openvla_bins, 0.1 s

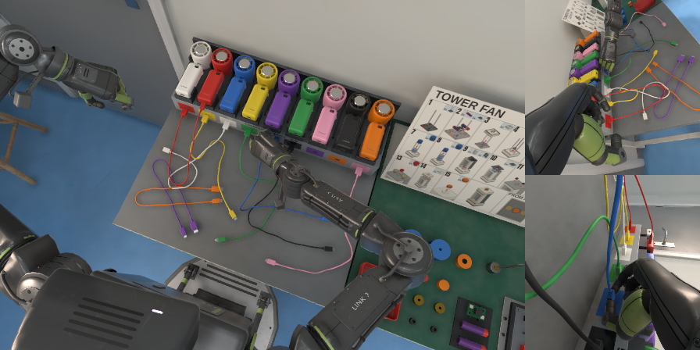R 20 -104 1002, 20 -51 84, -94 -33 3, 5, tips 18 32 107, 18 59 109, 7 45 63, -10 43 55, -22 42 50. L -354 -160 818, 0 31 95, -100 -7 2, 25, tips 16 -19 107, 16 -75 108, 7 -44 74, -10 -40 66, -21 -39 59. Base. Camera 951, 1 -32 -95

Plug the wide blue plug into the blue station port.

128 127 128 127 132 126 0 128 128 128 128 128 128 128 128 128 128 128 128 128 128 128 128 128 128 128 128 128 68 128 128 128 128 128 128 128 128 128 128 128 128 128 128 128 128 128 128
